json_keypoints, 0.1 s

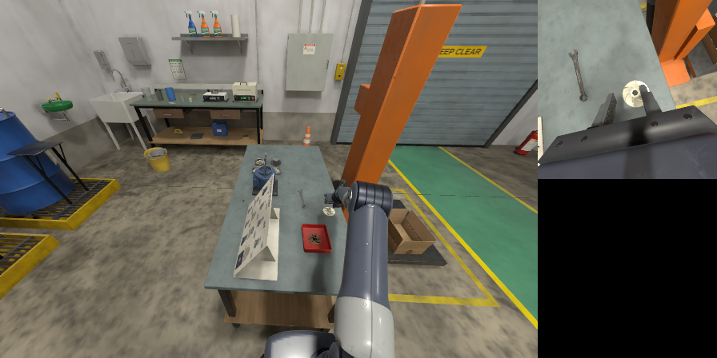R 775 -136 853, 57 1 -82, 1 -100 0, 44. Base. Camera 29 159 1580, 79 6 -61, 8 -100 0
{"arm": {"points": [706.8, -137.7, 951.3, 775.0, -104.5, 852.9, 775.9, -168.2, 852.7]}, "base": [0.0, 0.0, 0.000]}

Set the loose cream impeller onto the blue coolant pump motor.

{"arm": {"points": [722.2, -141.7, 950.5, 791.4, -111.5, 852.0, 789.6, -175.2, 851.8]}}
